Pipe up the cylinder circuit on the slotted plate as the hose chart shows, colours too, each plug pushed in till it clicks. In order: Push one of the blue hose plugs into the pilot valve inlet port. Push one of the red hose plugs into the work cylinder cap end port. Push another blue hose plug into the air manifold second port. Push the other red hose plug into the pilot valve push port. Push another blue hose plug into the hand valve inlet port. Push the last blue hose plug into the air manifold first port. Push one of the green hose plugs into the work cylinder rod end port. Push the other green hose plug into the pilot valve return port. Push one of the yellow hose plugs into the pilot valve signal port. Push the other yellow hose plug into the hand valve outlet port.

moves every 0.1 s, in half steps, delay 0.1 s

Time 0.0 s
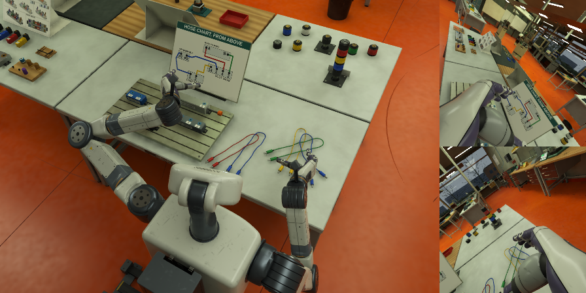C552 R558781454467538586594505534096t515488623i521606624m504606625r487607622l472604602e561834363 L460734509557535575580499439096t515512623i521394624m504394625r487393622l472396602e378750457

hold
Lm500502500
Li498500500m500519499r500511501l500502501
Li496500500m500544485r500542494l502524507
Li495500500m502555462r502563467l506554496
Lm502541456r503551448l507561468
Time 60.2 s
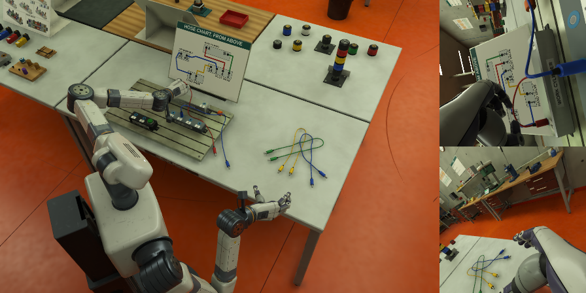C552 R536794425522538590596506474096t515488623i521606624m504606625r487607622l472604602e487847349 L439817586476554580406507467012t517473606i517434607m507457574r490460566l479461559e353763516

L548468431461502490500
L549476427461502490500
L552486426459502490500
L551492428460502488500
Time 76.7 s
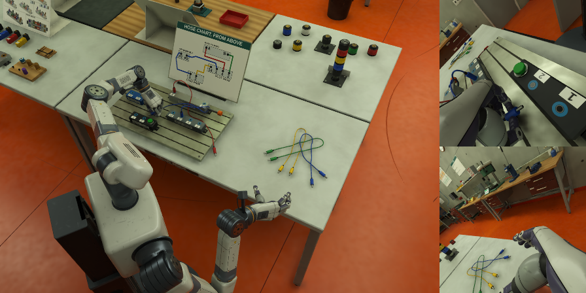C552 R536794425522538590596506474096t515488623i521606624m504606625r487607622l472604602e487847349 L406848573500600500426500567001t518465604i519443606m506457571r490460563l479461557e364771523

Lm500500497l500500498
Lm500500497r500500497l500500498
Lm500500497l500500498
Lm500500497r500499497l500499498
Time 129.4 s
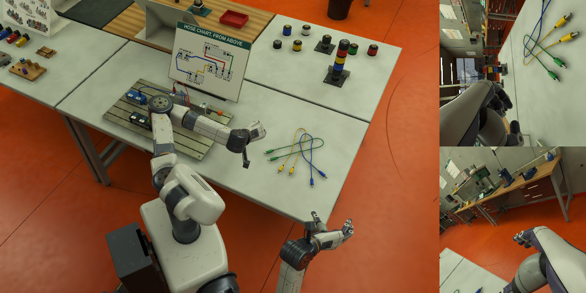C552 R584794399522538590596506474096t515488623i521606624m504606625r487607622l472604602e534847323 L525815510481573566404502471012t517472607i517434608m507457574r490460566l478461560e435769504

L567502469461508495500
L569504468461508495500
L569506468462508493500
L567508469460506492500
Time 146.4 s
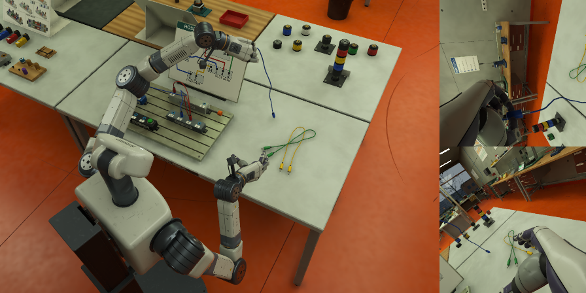C552 R517794466490538592599506509096t515488623i521606624m504606625r487607622l472604602e498847377 L523737542550562561423500564002t516466606i519443608m507455562r490457556l478458550e411741515

hold
hold
hold
hold
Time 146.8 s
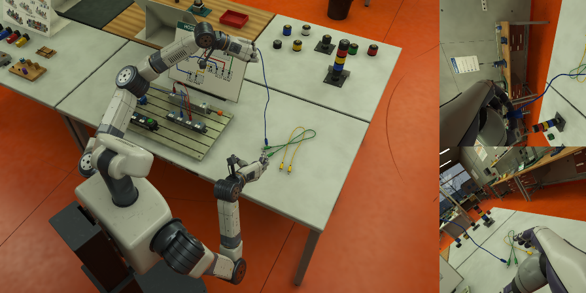C552 R517794466490538592599506509096t515488623i521606624m504606625r487607622l472604602e498847377 L523737542550562561423500564002t516466606i519443608m507455562r490457556l478458550e411741515

hold
hold
hold
hold
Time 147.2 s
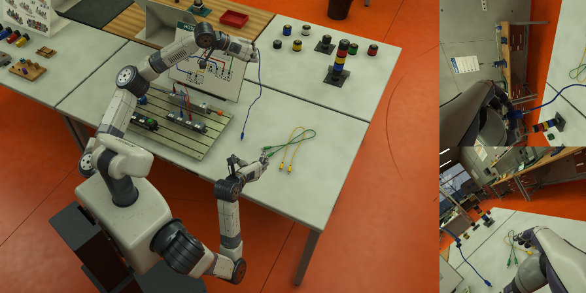C552 R517794466490538592599506509096t515488623i521606624m504606625r487607622l472604602e498847377 L523737542550562561423500564002t516466606i519443608m507455562r490457556l478458550e411741515

hold
hold
hold
hold
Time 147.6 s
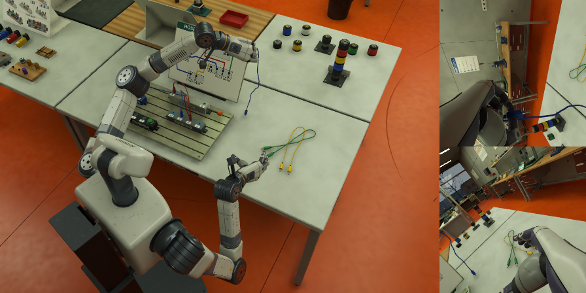C552 R517794466490538592599506509096t515488623i521606624m504606625r487607622l472604602e498847377 L523737542550562561423500564002t516466606i519443608m507455562r490457556l478458550e411741515

hold
hold
hold
hold
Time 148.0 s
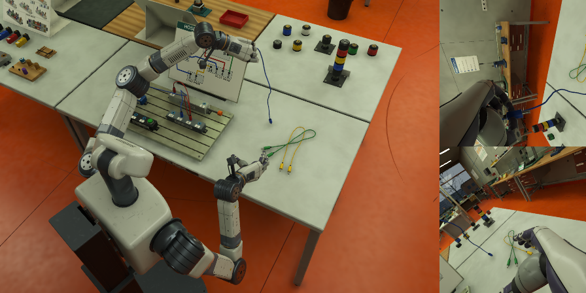C552 R517794466490538592599506509096t515488623i521606624m504606625r487607622l472604602e498847377 L523737542550562561423500564002t516466606i519443608m507455562r490457556l478458550e411741515

hold
hold
hold
hold
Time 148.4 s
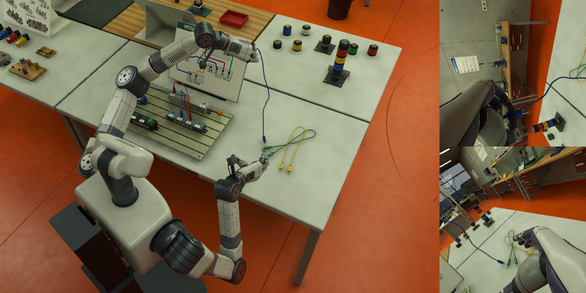C552 R517794466490538592599506509096t515488623i521606624m504606625r487607622l472604602e498847377 L523737542550562561423500564002t516466606i519443608m507455562r490457556l478458550e411741515

hold
hold
hold
hold
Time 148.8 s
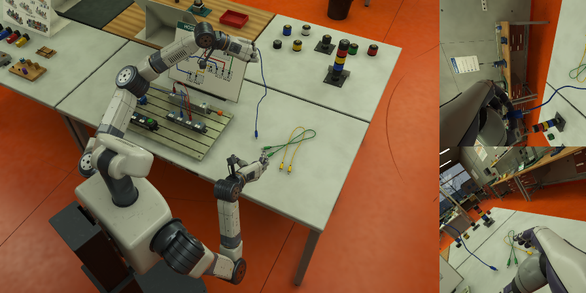C552 R517794466490538592599506509096t515488623i521606624m504606625r487607622l472604602e498847377 L523737542550562561423500564002t516466606i519443608m507455562r490457556l478458550e411741515

hold
hold
hold
hold
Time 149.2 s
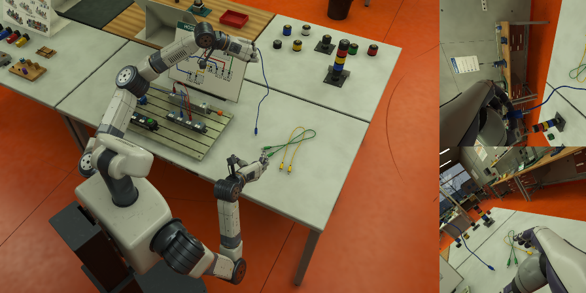C552 R517794466490538592599506509096t515488623i521606624m504606625r487607622l472604602e498847377 L523737542550562561423500564002t516466606i519443608m507455562r490457556l478458550e411741515

hold
hold
hold
hold
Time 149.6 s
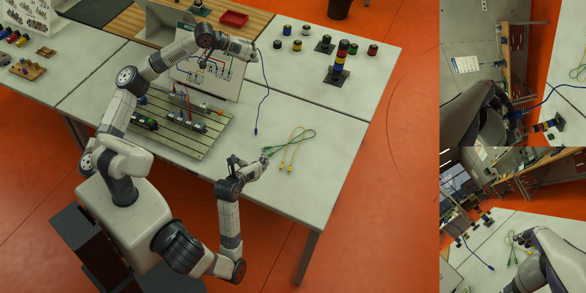C552 R517794466490538592599506509096t515488623i521606624m504606625r487607622l472604602e498847377 L523737542550562561423500564002t516466606i519443608m507455562r490457556l478458550e411741515

hold
hold
Lt503490495i501508497
hold
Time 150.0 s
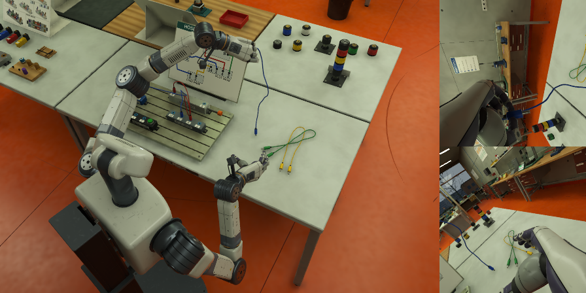C552 R517794466490538592599506509096t515488623i521606624m504606625r487607622l472604602e498847377 L523737542550562561423500564002t516466606i518443608m507455562r490457556l478458550e411741515

hold
hold
L493526491
L488552482500498500500
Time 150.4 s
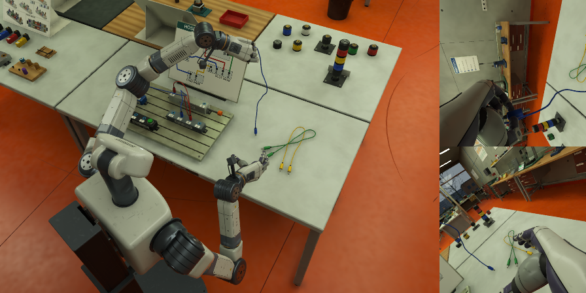C552 R518794466490538592599506509096t515488623i521606624m504606625r487607622l472604602e498847377 L522738541550561561423500564002t518466606i518442609m507455562r490457556l478458550e410742515

L479578476500494500500t501491495i502509494
L476588475500490500500t500490495i502510494
L472600469502486501500t500491496i502509495e444526520
L469606466502480501500t501489495i502511494
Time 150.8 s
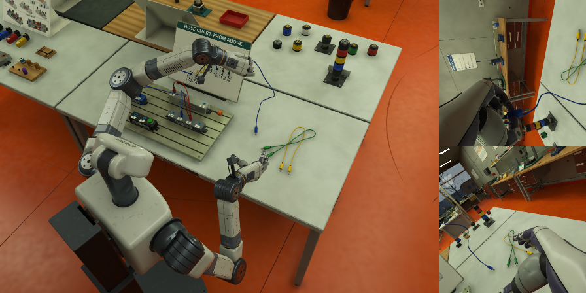C552 R517794466490538592599506509096t515488623i521606624m504606625r487607622l472604602e498847377 L518755537546561564419499559002t517466606i518443609m507455562r490457556l478458550e400748520

L466608467503478499500t501488493i502512492
L464610468502476501500t502486492i503514491
L460610471502476501500t502484491i504516490
L456606471502476501500t502482490i504517489
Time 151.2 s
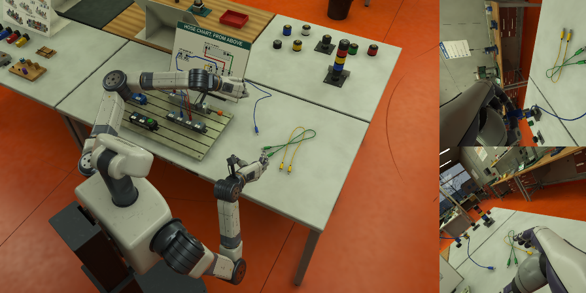C552 R517794466490538592599506509096t515488623i521606624m504606625r487607622l472604602e497847377 L510776530535560572411498545001t517465606i518443608m507455562r490457556l478458550e392754522

L450606473502476501500t502482489e475544509
L447602476503476499500e482544506
L439600479503476499500
L433594485502476501500
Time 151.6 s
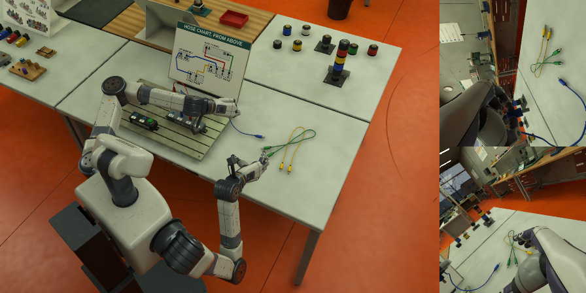C552 R518794466490538592599506509096t515488623i521606624m504606625r487607622l472604602e498847377 L499797526524558578405498530001t517465606i518443608m507455562r490457556l478458550e388764524

L423586492502476501500
L415578497502474501500
L404566506502474501500
L399550515502476501500e436522493
